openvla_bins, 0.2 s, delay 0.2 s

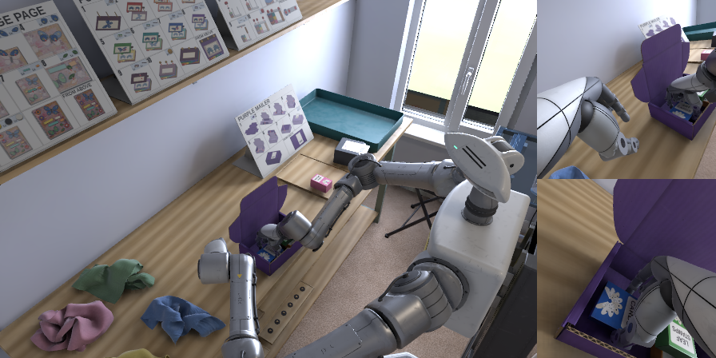R -3 266 1521, 0 78 63, -72 -44 54, 41, tips 12 9 134, 16 86 136, 7 49 67, -11 47 60. L -118 254 1287, 25 54 80, 41 69 -59, 17, tips 15 -28 134, 17 -74 135, 7 -47 80, -11 -43 71. Base. Camera 1172, -1 -78 -62

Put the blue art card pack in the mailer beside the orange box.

128 128 128 128 128 128 110 128 126 128 128 129 127 128 128 128 128 128 128 128 128 128 128 128 128 41 128 128 128 128 128 128 128 128 128 128 128 128 128 128 128
